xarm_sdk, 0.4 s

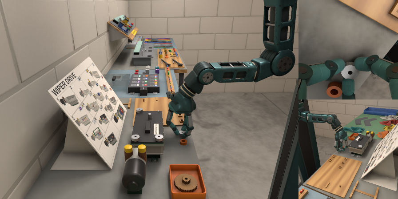R 313 126 870, -1 0 -100, -94 -35 1, 20, tips 0 -15 152, 16 9 151, -18 10 152. Base. Camera 124 873 1329, 36 -85 -39, -92 -39 -2
arm.set_servo_cartesian([313.2, 126.4, 869.7, 179.7, 0.0, -69.3])
arm.set_gripper_position(112)
arm.move_thumb(0.0, -14.5, 151.7)
arm.move_index(16.2, 9.3, 151.3)
arm.move_middle(-18.2, 10.5, 151.9)
base.move(0.0, 0.0, 0.0)

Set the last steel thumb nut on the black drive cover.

arm.set_servo_cartesian([321.4, 127.3, 943.6, 179.8, 0.1, -70.8])
arm.set_gripper_position(27)
arm.move_thumb(0.0, -6.4, 147.6)
arm.move_index(5.3, 3.4, 146.4)
arm.move_middle(-5.2, 2.5, 145.9)
base.move(0.1, 0.0, 0.0)
